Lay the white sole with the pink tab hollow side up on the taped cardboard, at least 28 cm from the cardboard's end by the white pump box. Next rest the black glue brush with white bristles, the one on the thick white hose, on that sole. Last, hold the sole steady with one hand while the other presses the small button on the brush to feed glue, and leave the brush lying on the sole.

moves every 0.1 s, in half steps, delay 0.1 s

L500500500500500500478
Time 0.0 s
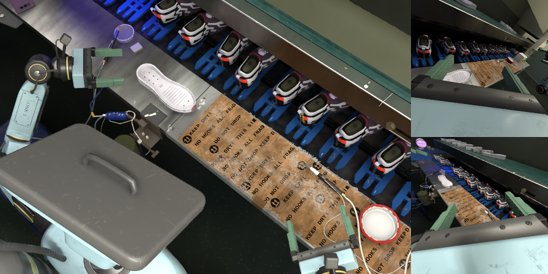C564 R551760326491521597592464516110e533816248 L433771437597519512517475405110e351803375

L501502502501502502500
L502508503500506504500
L507518510501512509500
L508528516503518515500
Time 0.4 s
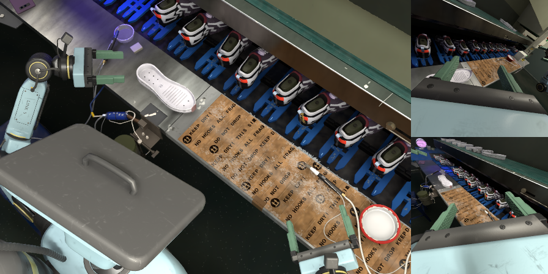C564 R551760326491521597592464516110e533816248 L433773437597521509514476404088e351803376

L510534520505522518500
L511538524506526520500
L511542524507528522500
L509542525508528523500
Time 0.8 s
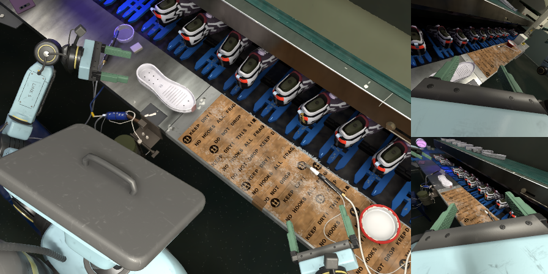C564 R551760326491521597592464516110e533816248 L435780442594534493500480402088e352796385

L509542525510528522500
L510542527511526521500
L510542527511526521500
L507542526510526520500
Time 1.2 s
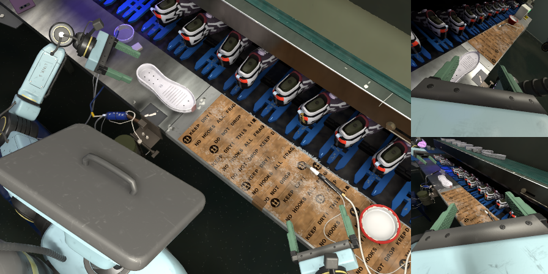C564 R551760326491521597592464516110e533816248 L438790447584550477481486403088e357787396

L507542526512528518500
L509542528515528519500
L510540530516526518500
L509540528516526518500
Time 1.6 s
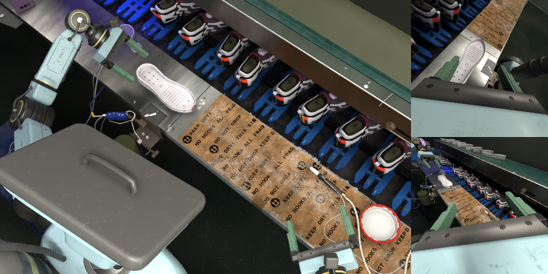C564 R551760326491521597592464516110e533816248 L440799453569563466462491408088e369783405

L509542528518528517500
L510542530517528515500
L509538528516526514500
L507536526518524512500
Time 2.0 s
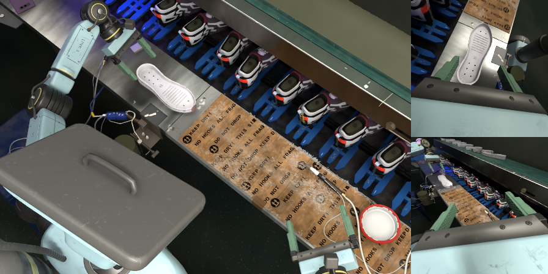C564 R551760326491521597592464516110e533816248 L441808459553575461444496417088e382778411

L507528522515518509500
L504518514510512508500
L503508508505506504500
L499504503
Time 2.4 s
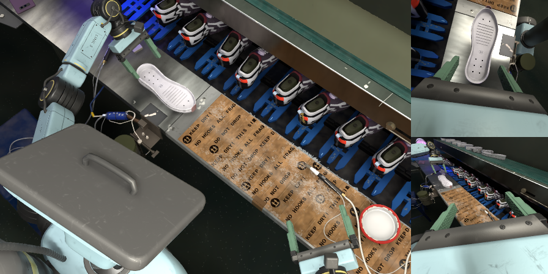C564 R551760326491521597592464516110e533816248 L443813463543582462434499425088e392773414

hold
L500500500500500500500
hold
hold
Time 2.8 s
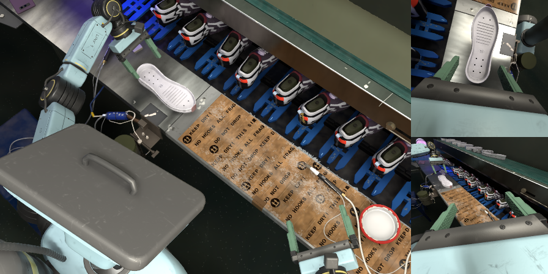C564 R551760326491521597592464516110e533816248 L443813463543582462434500425088e392773414

L502506496
L509518492
L513532487
L517544482
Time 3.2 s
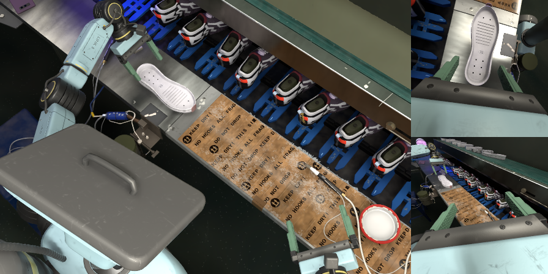C564 R551760326491521597592464516110e533816248 L444816462543582462434500425088e392774414

L514548484
L507546493
L503538498
L500532500
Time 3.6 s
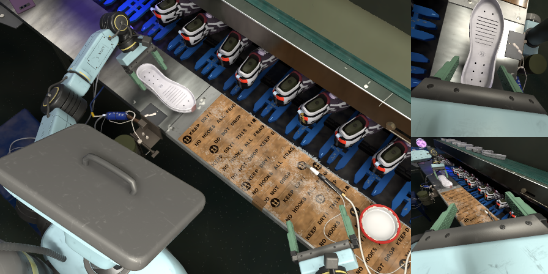C564 R551760326491521597592464516110e533816248 L446826459543582462434500425088e392779412

L499522498
hold
L500502500
L500502500500502500496
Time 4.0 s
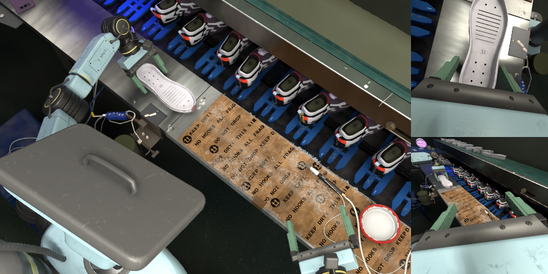C564 R551760326491521597592464516110e533816248 L446829459543582462434500425088e392781412

hold
L501502502502500499496
hold
L501502502502500499496
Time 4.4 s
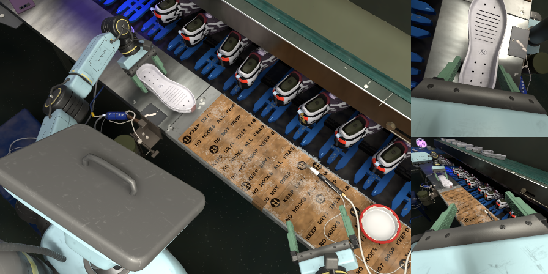C564 R551760326491521597592464516110e533816248 L446829459543582461433500425080e393781412

hold
L501502502500500500496
hold
L502502503503500501496
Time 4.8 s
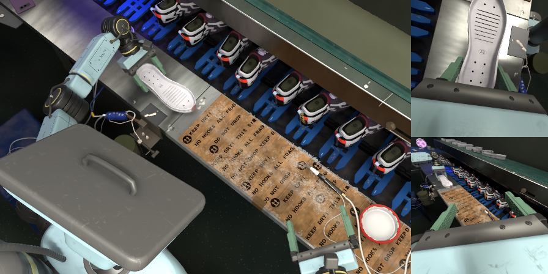C564 R551760326491521597592464516110e533816248 L446829459543582461433499426073e393780412

hold
L501502502500498500496
hold
L500498500502500499496
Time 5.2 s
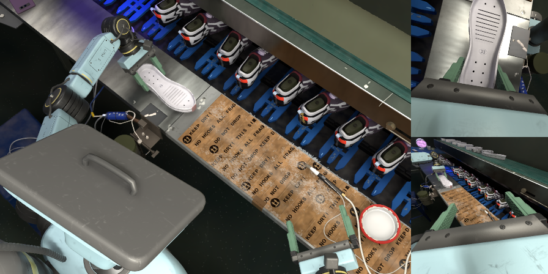C564 R551760326491521597592464516110e533816248 L446829459543582462434499425066e393780412

L500488500
L502474499500500500496
L510454493
L516444487500500500496
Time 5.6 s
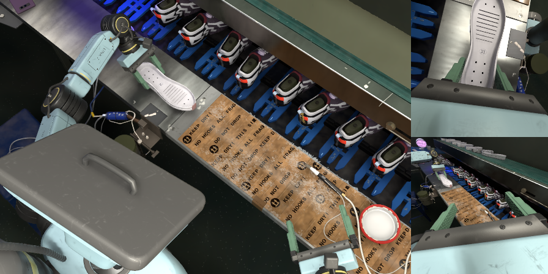C564 R551760326491521597592464516110e533816248 L446825459543582462434500425062e392780412

L516456485
L515474486499500498496
L508490490
hold
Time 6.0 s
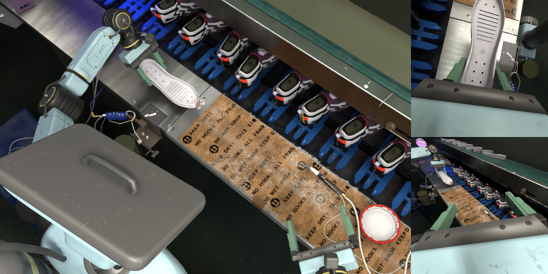C564 R551760326491521597592464516110e533816248 L450817456543582462434500425059e390779412

L500500500500500500496
hold
L500500500500500500506
R500500500500500500460
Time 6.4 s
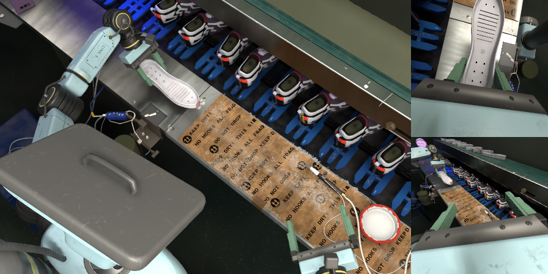C564 R551760326491521597592464516110e533816248 L450817456543582462434500425057e389779412

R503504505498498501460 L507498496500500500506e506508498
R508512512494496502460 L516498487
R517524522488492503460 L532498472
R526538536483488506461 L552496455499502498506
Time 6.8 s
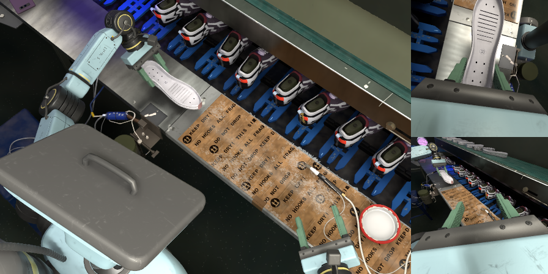C564 R552762328489524596592465519066e534815248 L452817454543582462434500425056e390781411

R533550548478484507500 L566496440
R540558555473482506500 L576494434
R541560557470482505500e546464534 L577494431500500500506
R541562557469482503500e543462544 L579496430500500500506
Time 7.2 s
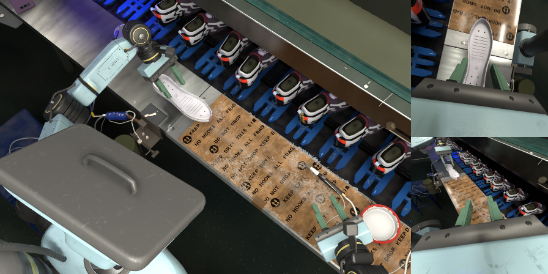C564 R559773339476540588590475536034e542810251 L467816441543582462433500425051e392785409

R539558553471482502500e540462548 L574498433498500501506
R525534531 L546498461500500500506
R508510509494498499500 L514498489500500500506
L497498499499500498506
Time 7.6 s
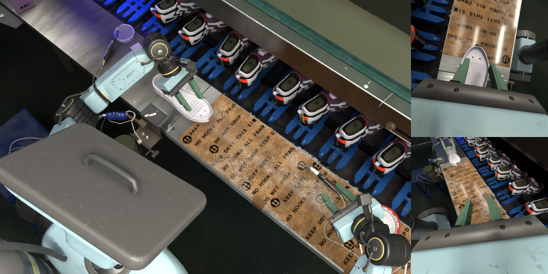C564 R566783348466553578586483548034e549803260 L479815430542582462433500425043e398789408

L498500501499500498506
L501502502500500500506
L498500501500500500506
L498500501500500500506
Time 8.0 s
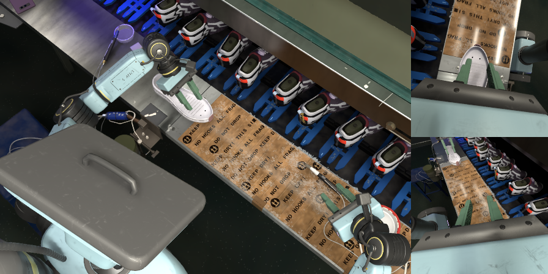C564 R566782348467553578586483548034e550803260 L479815430543582462433500425035e398789408

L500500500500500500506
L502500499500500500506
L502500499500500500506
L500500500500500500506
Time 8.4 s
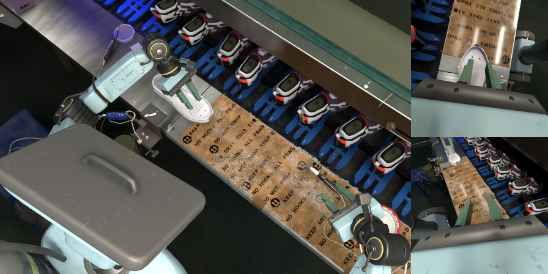C564 R566782348467553578586483548034e550803260 L479815430543582462433500425027e397789408

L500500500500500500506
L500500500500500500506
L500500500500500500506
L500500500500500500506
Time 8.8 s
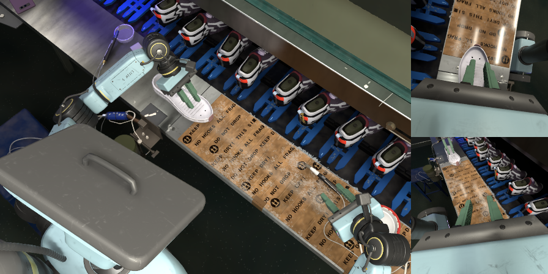C564 R566782348467553578586483548034e550803260 L479815430543582462433500425019e398789408

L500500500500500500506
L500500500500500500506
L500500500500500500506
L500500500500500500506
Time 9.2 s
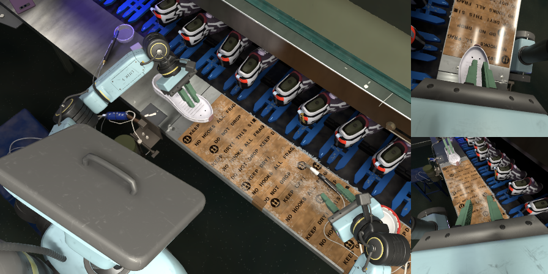C564 R566782348467553578586483548034e550803260 L479815430543582462433500425011e398789408

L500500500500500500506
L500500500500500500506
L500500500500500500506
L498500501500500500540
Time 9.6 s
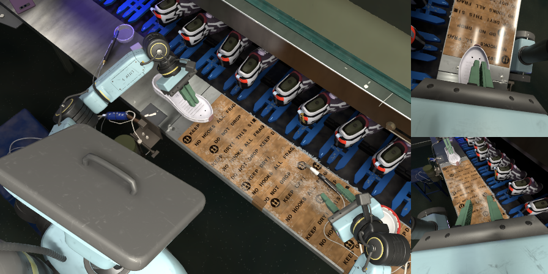C564 R566782348467553578586483548034e550803260 L479815430543582462433500425003e398789408

L494500506500500500540
L485500514500500500540
L472498527500500500540
L460498541500500500540
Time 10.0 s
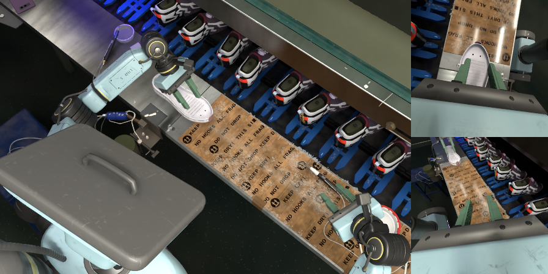C564 R566782348467553578586483548034e550803260 L477815432543582462433500425047e397789408

L447498554500498500534
L439498561
L442496557
L451496549
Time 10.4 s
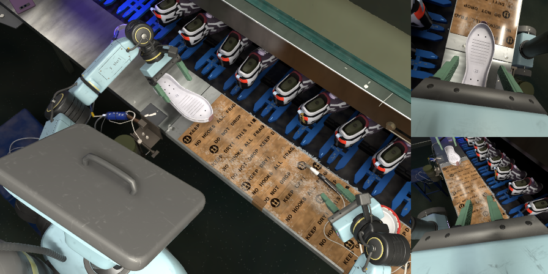C564 R566782348467553578586483548034e550803260 L465815444543582462434500425089e393785410

L465500535
L478500521
L489500509
hold
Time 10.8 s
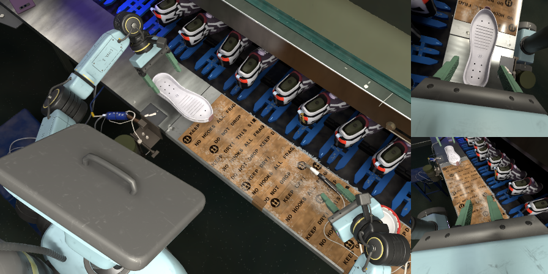C564 R566782348467553578586483548034e550803260 L458815450543582462434500425089e392781411

hold
L502512499
L503524498
L503536498
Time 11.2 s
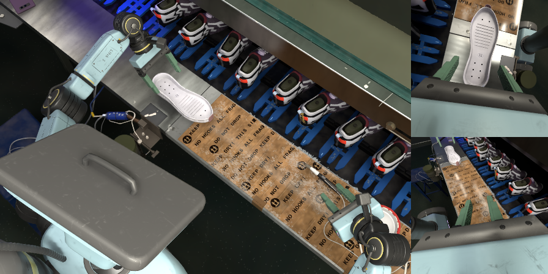C564 R566782348467553578586483548034e550803260 L458816450543582462434500425089e391781411

L502542496500502500500
L503544498
L502538499
L500532500
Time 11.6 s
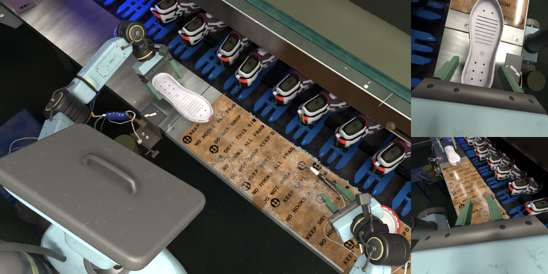C564 R566782348467553578586483548034e550803260 L459825450543582461433500426089e392784410

L500526500
L500514500
L500504500
L500502500500500500496
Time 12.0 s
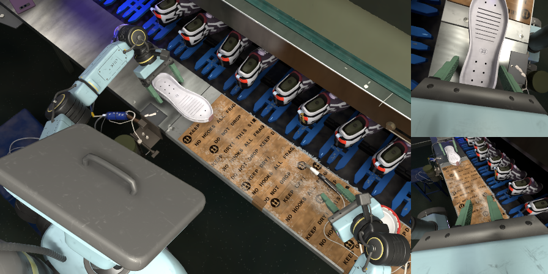C564 R566782348467553578586483548034e550803260 L459829450543582461433500426089e393785409

hold
L500502500503500501496
L500502500503500501496
L501502502500500500496
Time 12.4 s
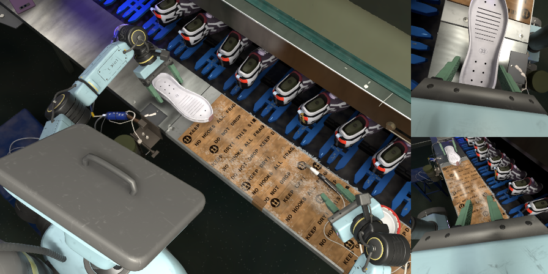C564 R566782347467553578586483548034e550803260 L459829449542582462433500426081e393785409

L501502502500500500496
L501502502502498499496
L500502500500498500496
L501502502500500500496
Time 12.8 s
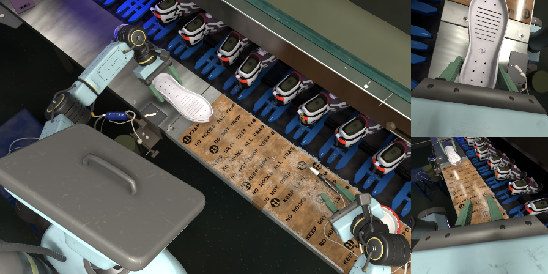C564 R566782347467553578586483548034e550803260 L459829450542582462433500425073e393785409

L501502502500500500496
L501502502502500499496
L500502500500500500496
hold
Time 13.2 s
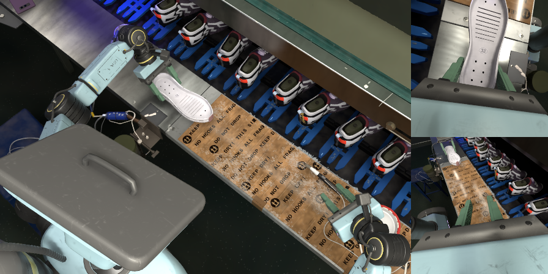C564 R566782347467553578586483548034e550803260 L459829450542582462433500426067e393785409

L501502502500500500496
hold
L502502499500500500496
hold
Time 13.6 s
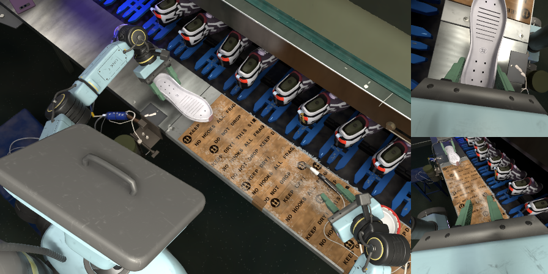C564 R566782347467553578586483548034e550803260 L459829450542582461433499426063e393785409

L502502499502500499496
hold
L501502502500500500496
hold
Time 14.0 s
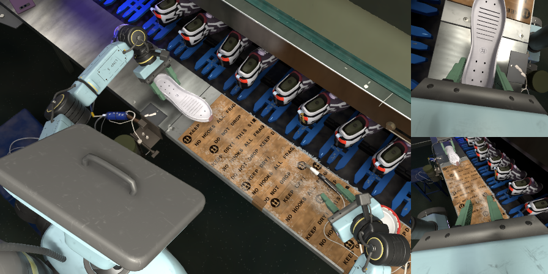C564 R566782347467553578586483548034e550803260 L459829450542582462433500426059e393785409

L501502502500500500496
L501502502500500500505
hold
L501500502502500499505
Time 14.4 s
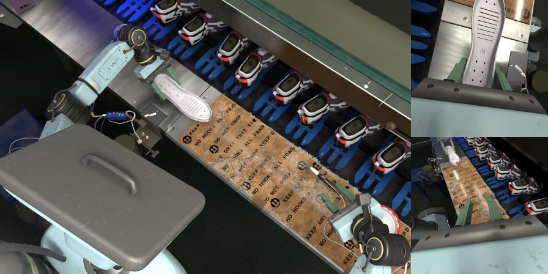C564 R566782347467553578586483548034e550803260 L459829450542582461433499426057e393785409

L500490500
L502476499500498500505
L507456493e499496503
L516444487499500498505
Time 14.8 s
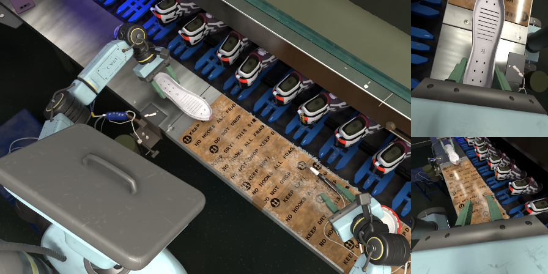C564 R566782348467553578586483548034e550803260 L459826449542582462434500425054e392785410

L518454484
L515472486
L508488490500500500505
hold
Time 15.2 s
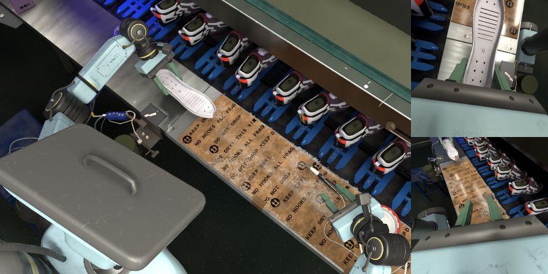C564 R566782348467553578586483548034e550803260 L462817447543582462434500425053e392784410

hold
hold
R503506505497498499500 L509500492
R510514512493496500500 L521498481
R521526525487492501500 L539496465
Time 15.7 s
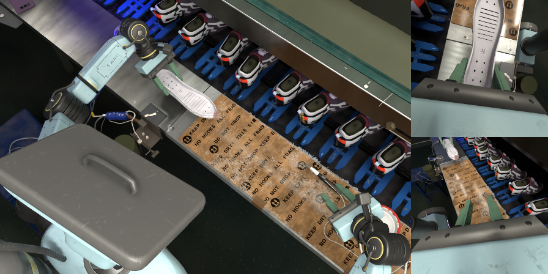C564 R566783348466554577586483549034e550803260 L463817446543582462434500425053e392784410

R527538535481488500500 L554496451
R535548544477484498500 L566494440
R540552548475484497500 L572494434
R538548544476486496500 L574494433497502499500
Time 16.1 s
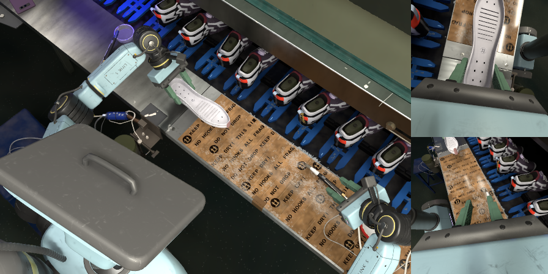C564 R572791355460563566581491558034e554796269 L474816436543582462434500425053e396787409

R532540539479488497500 L575496432e546520487
R523528528484490498500 L574498430e550520485
R514518517491494497500 L576500429500500500500e548516483
R507508507 L575502432e551512483
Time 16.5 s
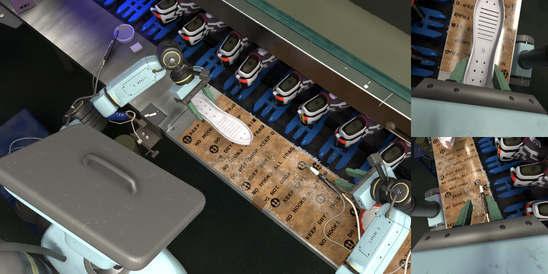C564 R578799363454573551574500567034e558787282 L490816421543582461433500426053e405791406

L575504432e553512482
L574506433e554510480
L574508433e557508477
L574510431e557506475
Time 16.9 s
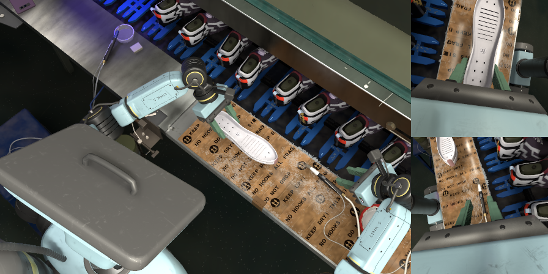C564 R579800364455574550574500567034e558785284 L507817406542582461433500426053e417794402

L574512431e560506471
L572510434
L568512439
L556518450
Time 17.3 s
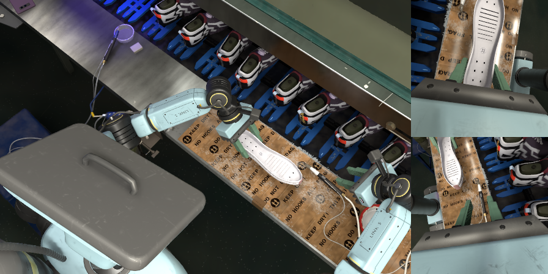C564 R579800364455574550574500567034e558785284 L523819391542582461433500426053e429794396

L539526465
R498500501 L520534483
L506536494
L500530500
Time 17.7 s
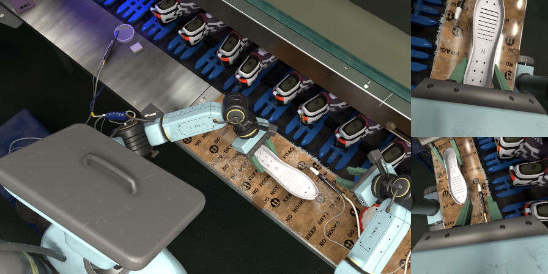C564 R579800364455574550574500567034e558785284 L532824383543582461433500426053e436795391

L500520500
L500510500
hold
hold
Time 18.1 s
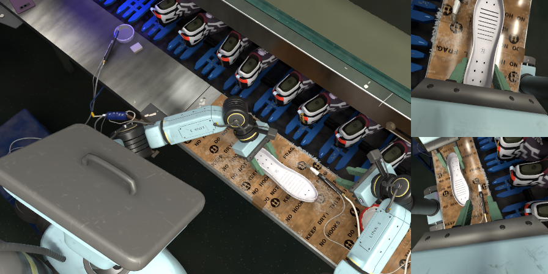C564 R579800364455574550574499567034e558785284 L532828383543582461433500426053e436796390

hold
L500500500
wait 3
R497512502 L500500500500500500529
R493526507
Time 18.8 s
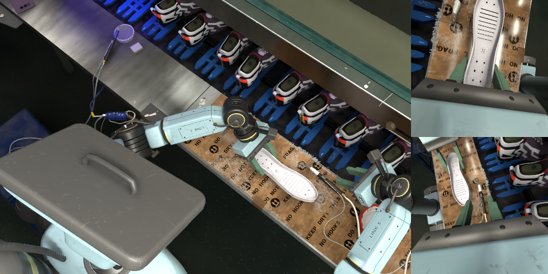C564 R579800364455574550574500567034e558785284 L532828383543582462433500426053e436796390

R485548514
R481564519500498500500
R483568518
R490558514
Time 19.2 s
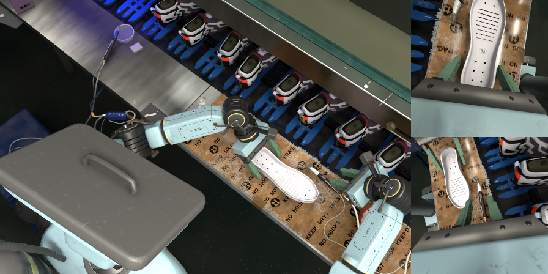C564 R576810367455574549573500568034e555789284 L532828383543582462433500426082e436796390

R494546506
R498532501
R500516500
hold
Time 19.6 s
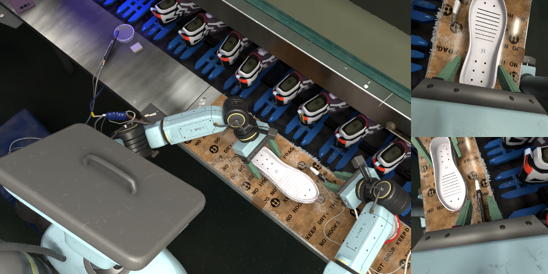C564 R575820369455574549573500568034e553792284 L532828383543582462433500426082e436796390

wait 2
R500500500
R500502500
R500506500
R500510500
R501510502
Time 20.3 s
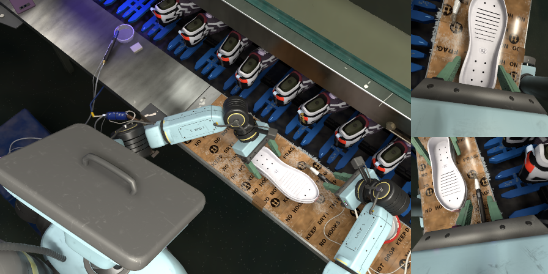C564 R575821369455574549573499568034e553793284 L532828383543582462433500426082e436796390

R501510502
R500510500
R500512500
R500512500
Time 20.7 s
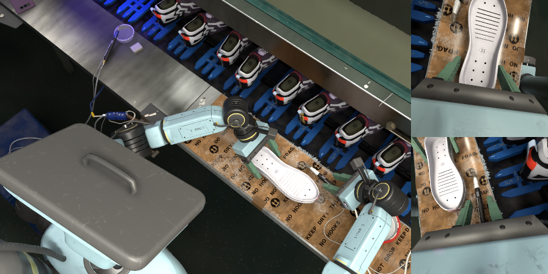C564 R575824369455574549573499568034e553793285 L532828383543582462433500426082e436796390

R500512500
R500510500
R500510500
R500512500
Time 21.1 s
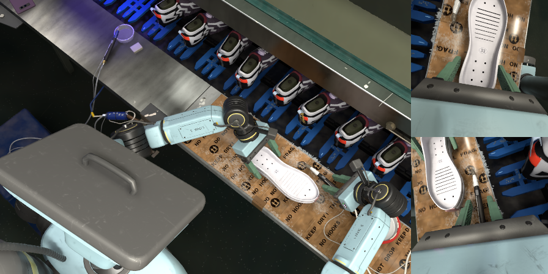C564 R575826369455574549573500568034e552794285 L532828383543582462433500426082e436796390

R502512499
R500500500
hold
hold
